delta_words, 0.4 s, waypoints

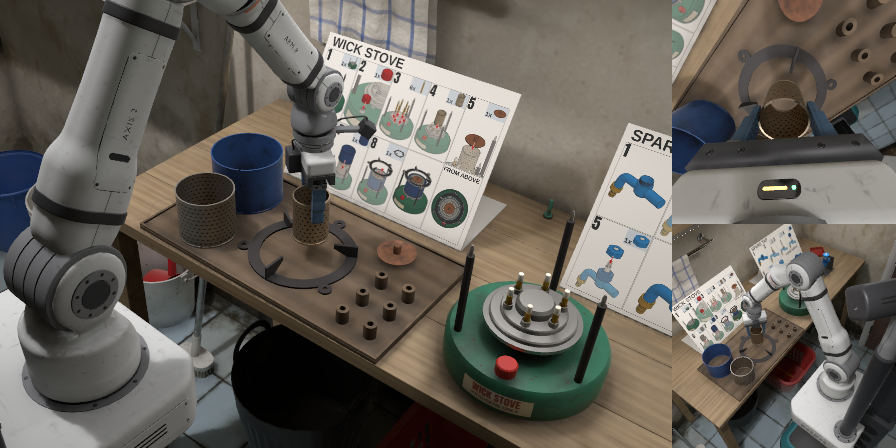R -13 765 1084, 0 100 1, 25 1 -97, 64. Base. Camera 884, 2 60 80, 100 -4 0

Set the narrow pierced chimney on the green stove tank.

R right 135 up 58 near 37 tipaway 0 close 10 B500500500
